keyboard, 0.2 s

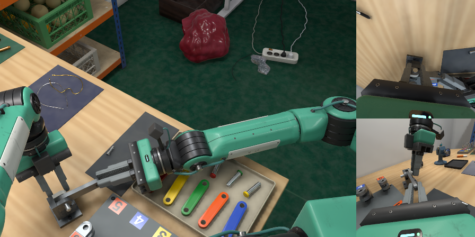R -167 690 406, -95 14 -27, -27 -1 96, 12. L -261 686 378, 19 94 -27, 81 0 58, 23. Camera 740, 0 77 64, 100 0 0

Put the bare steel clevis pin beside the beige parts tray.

R> x3 L> x5
